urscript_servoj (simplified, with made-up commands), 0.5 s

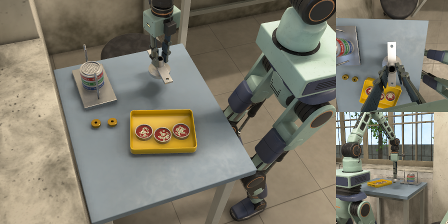R joints 7 26 -12 117 8 37 48, 436 -120 130, 0 0 -100, -95 -31 0, 26. Torso joints 404. Base. Camera 733 699 929, -24 -58 -78, -95 32 5
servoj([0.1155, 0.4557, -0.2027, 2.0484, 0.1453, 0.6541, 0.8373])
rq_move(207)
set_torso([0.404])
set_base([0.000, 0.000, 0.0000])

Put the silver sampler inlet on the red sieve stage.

servoj([0.1481, 0.6219, -0.1776, 1.5832, 0.1271, 0.9426, 0.8840])
rq_move(224)
